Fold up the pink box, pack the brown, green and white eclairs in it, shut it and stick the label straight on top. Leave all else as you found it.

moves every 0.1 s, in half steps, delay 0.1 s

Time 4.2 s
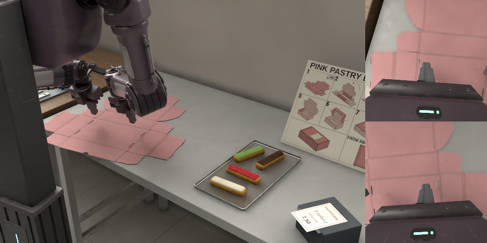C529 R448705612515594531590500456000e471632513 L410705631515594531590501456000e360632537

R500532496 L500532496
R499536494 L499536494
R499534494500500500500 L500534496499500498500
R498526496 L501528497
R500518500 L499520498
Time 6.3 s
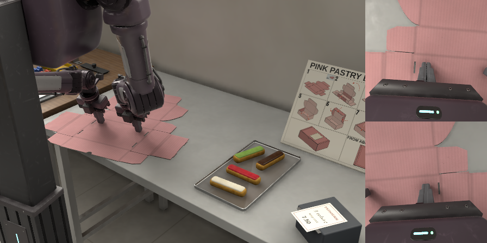C529 R453715613514594530590501456000e469632514 L415715631514594531590501456000e363633542

R498496501 L492488506
R500484504 L484470514
R507474514 L471468533
R516474524501500497500 L456482552
R520482533 L447492567
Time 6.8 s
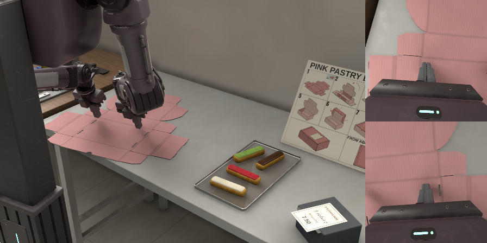C529 R454711616514594531590501456000e469632516 L409710639514594531590501456000e363633544

R524492537 L445500570
R525502539 L445504570501498497500
R524510537 L445504570
R516514525 L457512554
R508518512 L473524532
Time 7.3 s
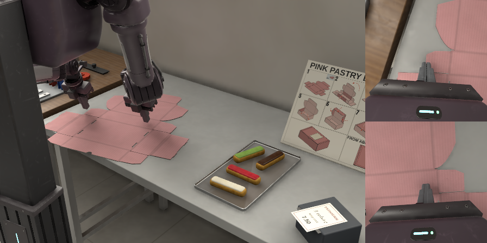C529 R460712626514594530590500456000e468629525 L395712658515594531590500457000e365634556

R504518503 L488524512
R504514498 L498516501
R503510496 L503508496
L503504496
hold
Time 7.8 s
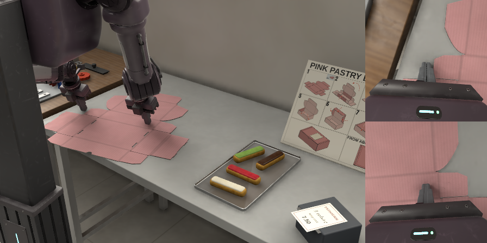C529 R461715627514594531590501456000e467628527 L393715660515594532590500457000e365633560

hold
R506506493 L512504492
R509504491 L519502489
R515504491 L525502488
R524504491499500498500 L529502491
R533504491 L539502493
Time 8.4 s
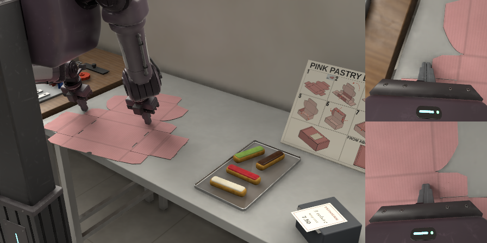C529 R461715627514594531590501457000e468629527 L395715659514594531590501457000e365633559

R543504493 L548502493
R546504494 L553502495
R547504496 L553502495499502498500
R546504494 L556502496
R546504494500502500500 L555502494
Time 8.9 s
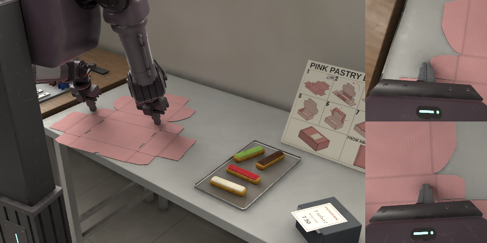C529 R472715626515594531590500457000e472629525 L405715658514594531590501457000e369633561

R546504494 L555502494
R541504494 L553500495
R533504495 L544502495
R524504495 L533502495
R514504498 L522500494
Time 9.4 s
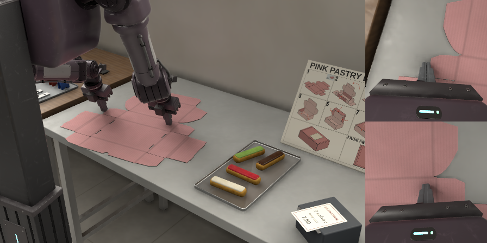C529 R481715624515594531590500456000e475629524 L415715658514594531590501457000e372632563

hold
hold
hold
R501508497 L510502498500508500500
R501512497 L510502498500512500500
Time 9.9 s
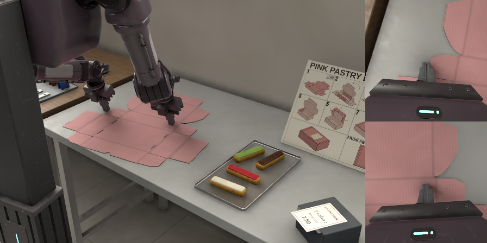C529 R483715624515594531590500456000e475629523 L417715657514594531590501456000e373632564

R501514497 L512502497499508498500
L512502497499504498500
L514500496
L513494494
L513484494
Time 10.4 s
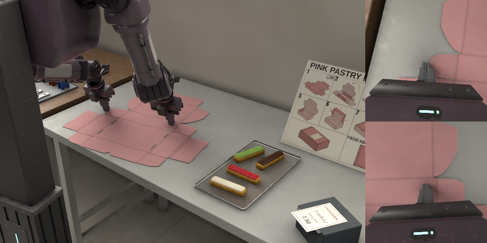C529 R483715624515594531590500456000e475629524 L417715657515594530588501452000e372632564

L514472493
L522460490
L529454486
L541456479
L551460472
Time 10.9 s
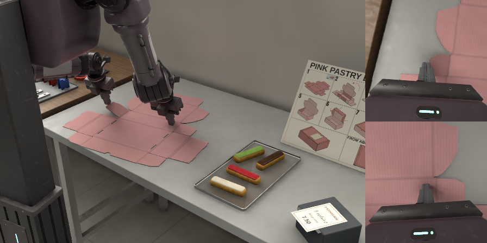C529 R483715624515594531590500456000e475629524 L420705656515594531588501452000e371633561

L569476463
L579498456
L574516461
L563530466
R501514497 L545544474
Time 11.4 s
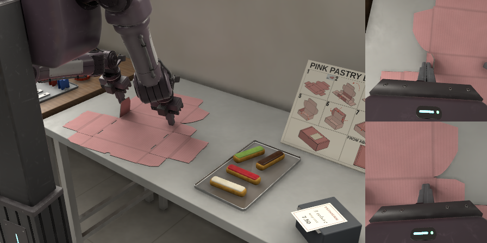C529 R483715624515594531590501456000e475629524 L437704647516594530587501451000e374632560

R503510496 L531550481
R516496488500502500500 L517546490
R533480476500504500500 L506536495
R556474460502504499500e528504456 L501516497
R572484446500504500500e531504448
